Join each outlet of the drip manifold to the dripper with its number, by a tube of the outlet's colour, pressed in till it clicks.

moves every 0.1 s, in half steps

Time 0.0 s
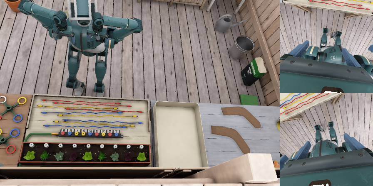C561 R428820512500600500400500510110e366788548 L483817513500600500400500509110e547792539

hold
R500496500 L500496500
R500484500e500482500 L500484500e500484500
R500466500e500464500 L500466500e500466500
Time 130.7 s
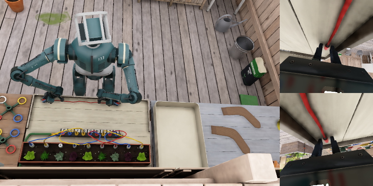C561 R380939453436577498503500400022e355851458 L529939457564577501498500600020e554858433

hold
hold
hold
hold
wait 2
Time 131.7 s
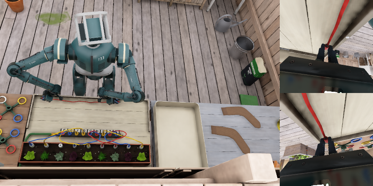C561 R381929452443582501498500400012e351846463 L528930457557582504493500600012e560853433

R509408484496518474500 L487416485494480525500
R512406473495524472500 L482420479492476528500
R514410466493526473500 L480426473492474528500
R515414461493526473500 L480434471492474526500
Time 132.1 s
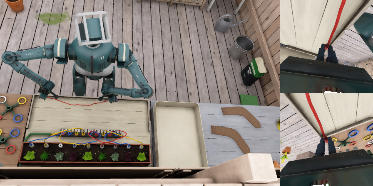C561 R383912448459591505483498401012e344836478 L525915453541591507478503597012e573841437

R516418459491526473500 L481438468490472527500e547452528
R515420457491528473500 L480442466490472527500e544460530
R516426453491528473500 L477444461490472527500e541470528
R516430448491528473500e499490504 L475448458490472527500e535478528
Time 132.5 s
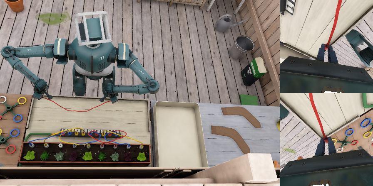C561 R387893437481598505461497408012e342833484 L520901444519598506455503589012e582833444

R519436443489528474500e503488495 L475452451487472525500
R521442436488528477500e504488486 L472458448487472523500
R522448427487530479500e506486473 L470462442486470522500
R524458420487530479500e509486465 L468466437485470520500
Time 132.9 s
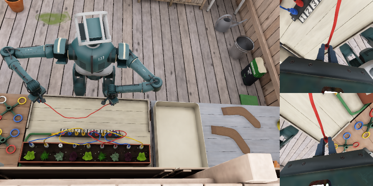C561 R392881423498600499441498419012e343830481 L514892433502600498436503577012e587829447

R528468413485530480500 L464474430484470520500
R530476406483530480500 L460480425483470518500
R533482398481530481500 L455484422480470517500
R537488391481528481500 L449488422480472517500
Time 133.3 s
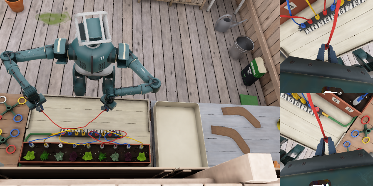C561 R398876402511598486425499434012e346827471 L506888417491598485421502561012e584829445

R543492389479524482500 L439492430479476518500
R548496391477520482500e528496444 L433496438477478518500
R553500394475516483500e530496446 L424498449474484517500
R557502394473512484500e533500447 L415502461474488517500
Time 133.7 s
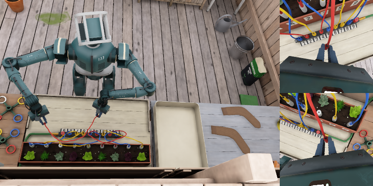C561 R409875379520593469416500445012e352827459 L491887404482592466413501549012e575831438

R563508397471508482500 L406508470472492516500e437514462
R563512403471506482500 L399512477472494516500
R554522416472504484500 L394518480471496514500
R545532432473502484500 L391526482473498513500
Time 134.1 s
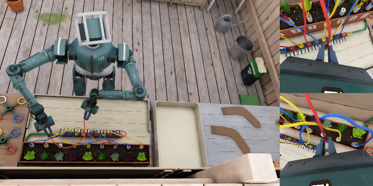C561 R422879360529582450414500449012e360829448 L469890399475581448410501544012e560835431

R532542451476502485500 L391532482475500513500
R521548468477502489500 L393536483479500511500e406542485
R512556485480500492500 L398542484482500508500e404540492
R508558497484498491500 L399546483484500508500e405544500
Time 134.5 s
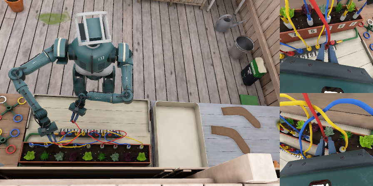C561 R426889354536571439414500450012e361836447 L447898395469571436410500544012e540844427

R511556501487500492500 L404550473484500508500e410544507
R520548502487500494500 L413550460485500507500e416540513
R530530502492500496500 L439554451
R534510501 L466556450
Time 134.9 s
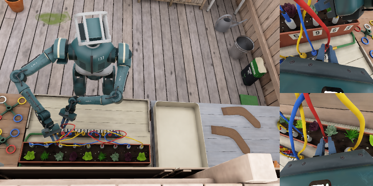C561 R430898355539564434414500450012e362843447 L431909386467564431410500543012e522853429

R525500500 L489556466
R511500501 L499550485
L503536497
L502522499
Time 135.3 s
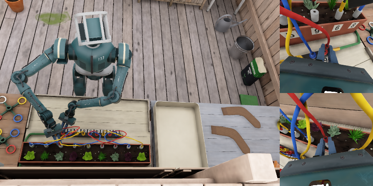C561 R433898355538564434414500450012e363844446 L430918383467564431410500544012e519859432

L501514502500500500500
hold
L500502500
hold
hold
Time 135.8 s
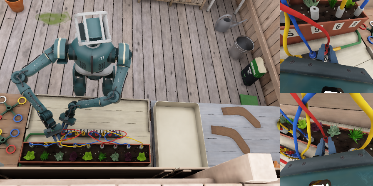C561 R433898355538564434414500450012e363844446 L430919383467564431410500544012e519860432

hold
hold
hold
hold
R501504502497500499500 L501504502498500501500
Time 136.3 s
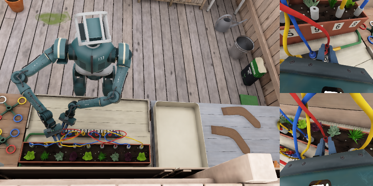C561 R433898355538564434414500450012e363844446 L430919383467564431410500544012e519860432

R499510503497500497500 L499508503e498502501
R497512503496500495500 L499510503497500503500e498502501
R496510501497500497500 L499508503
R498508501497500499500 L501508502
